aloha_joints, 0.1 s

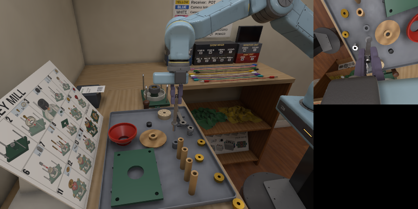R joints -3 54 27 61 -30 77 -97, 688 213 179, -3 24 -97, 99 13 0, 9. Torso joints 581. Camera 710 713 451, 8 -86 -50, -100 -9 0
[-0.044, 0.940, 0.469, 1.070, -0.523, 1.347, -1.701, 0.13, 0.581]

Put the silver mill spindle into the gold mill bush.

[0.017, 0.910, 0.423, 1.091, -0.471, 1.299, -1.549, 0.10, 0.581]
